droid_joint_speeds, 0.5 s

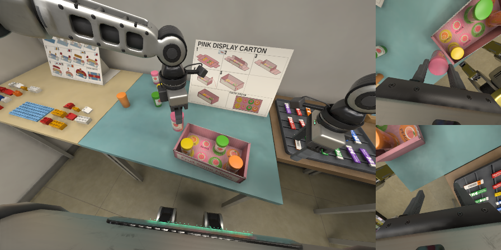R joints 101 78 -109 125 87 -82 -18, 340 -317 128, 0 0 -100, 90 -43 0, 73. L joints 111 26 -113 107 105 -72 6, 399 74 170, 0 1 -100, -93 -36 0, 46. Torso joints 417. Base. Head 6 52. Camera 115 8 483, 61 6 -79, 10 -99 0

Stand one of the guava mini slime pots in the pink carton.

[0.00, 0.00, 0.00, 0.00, 0.00, 0.00, 0.00, 0.34, -0.01, -0.48, 0.16, 0.10, 0.01, 0.05, 0.35, 0.61, 0.000, 0.000, 0.000, 0.000, 0.00, 0.00]
